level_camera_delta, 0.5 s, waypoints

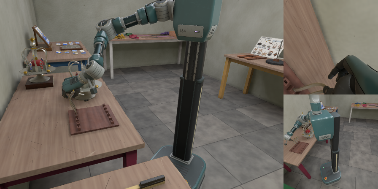R -365 419 908, -30 81 50, -90 -7 -43, 9, tips 15 30 124, 15 64 125, 7 44 74, -10 40 66, -22 39 60. Base. Camera 1308, 1 40 92, 100 -3 0

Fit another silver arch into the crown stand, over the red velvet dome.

R499511500500500500499t499501500i500500500m500500500r500500500l501500500 B500500500
